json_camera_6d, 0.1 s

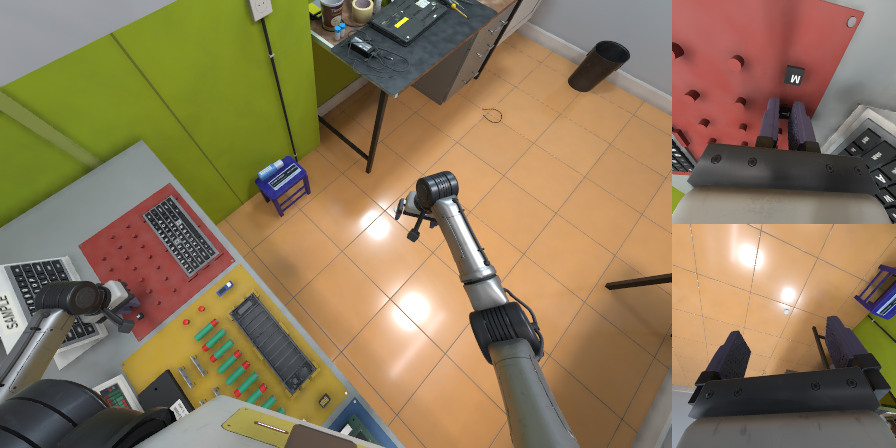R 239 -21 774, 0 36 93, -97 -24 9, 94. L -577 222 718, 0 36 93, -72 65 -25, 15. Camera 773, 0 -36 -93
{"right": {"position": [0.239, -0.021, 0.774], "rotation": [-0.257, 0.901, -0.350, -0.966, -0.240, 0.094], "gripper": 0.094}, "left": {"position": [-0.577, 0.222, 0.718], "rotation": [0.697, 0.669, -0.258, -0.717, 0.651, -0.250], "gripper": 0.015}}

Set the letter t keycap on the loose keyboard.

{"right": {"position": [0.239, -0.020, 0.774], "rotation": [-0.257, 0.901, -0.350, -0.967, -0.239, 0.093], "gripper": 0.094}, "left": {"position": [-0.575, 0.212, 0.711], "rotation": [0.697, 0.669, -0.258, -0.717, 0.651, -0.250], "gripper": 0.009}}
